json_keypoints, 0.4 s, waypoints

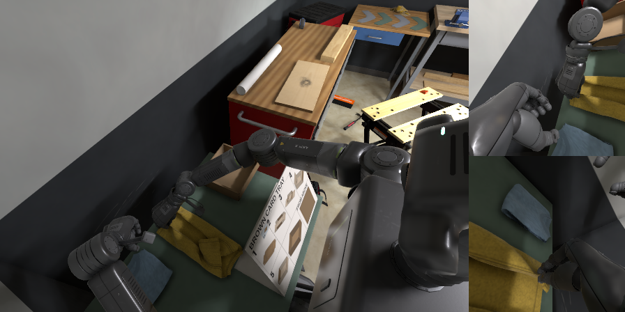R 592 -7 848, 22 2 -98, 30 95 8, 0, tips 17 42 126, 23 52 126, 8 49 127, -13 47 122, -28 49 110. L 564 112 1013, 0 0 -100, -69 73 0, 35, tips 15 -22 125, 21 -72 125, 4 -72 125, -12 -73 122, -28 -75 109. Base. Camera 170 188 1689, 31 -57 -76, -89 -46 -2
{"right": {"points": [565.9, -8.4, 965.5, 589.4, -16.0, 847.7, 595.4, 3.0, 849.3], "thumb": [16.8, 41.8, 125.9], "index": [23.5, 52.5, 126.4], "middle": [7.8, 49.0, 126.8], "ring": [-12.8, 47.2, 122.0], "little": [-27.6, 48.7, 109.7]}, "left": {"points": [564.0, 112.0, 1133.4, 545.3, 132.3, 1013.4, 583.2, 92.2, 1013.3], "thumb": [14.7, -21.7, 124.8], "index": [21.0, -72.0, 125.2], "middle": [4.1, -71.8, 125.1], "ring": [-12.3, -73.0, 121.9], "little": [-27.5, -74.5, 109.4]}, "base": [0.0, 0.0, 0.000]}

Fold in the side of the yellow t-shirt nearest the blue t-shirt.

{"right": {"points": [565.8, -16.9, 952.0, 589.2, -24.6, 834.1, 595.2, -5.6, 835.8], "thumb": [18.2, 75.0, 111.1], "index": [18.6, 31.9, 117.1], "middle": [4.9, 38.4, 121.4], "ring": [-12.8, 47.1, 122.0]}, "left": {"points": [564.1, 112.1, 1133.3, 545.3, 132.4, 1013.3, 583.2, 92.4, 1013.3], "thumb": [14.5, -21.8, 124.9], "index": [21.0, -72.2, 125.2], "ring": [-12.3, -72.9, 121.9], "little": [-27.6, -74.2, 109.4]}, "base": [0.2, -0.2, 0.000]}
